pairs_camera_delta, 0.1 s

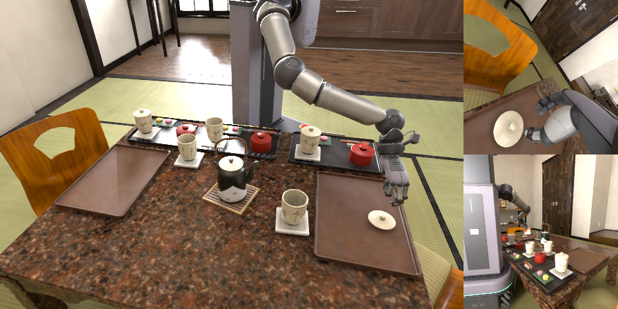R 433 113 790, 3 81 58, 0 58 -81, 32, tips 12 17 105, 20 62 106, 5 62 105, -9 34 55. Base. Camera 996, -3 -81 -58

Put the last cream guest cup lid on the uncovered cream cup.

position x=+1 y=+25 z=+17 rotation rx=-0.1 ry=+0.0 rz=+0.0 grip=-1 thumb thumb_x=+0 thumb_y=+0 thumb_z=+0 index index_x=+0 index_y=+0 index_z=+0 middle middle_x=+0 middle_y=+0 middle_z=+0 ring ring_x=+0 ring_y=+0 ring_z=+0 | base forward=+0 left=+0 turn_left=+0.0
